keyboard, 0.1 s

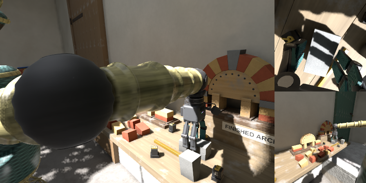R 195 345 590, 1 100 0, -66 0 -75, 74. Camera 1246, -2 23 97, 100 7 0

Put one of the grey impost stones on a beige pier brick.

-
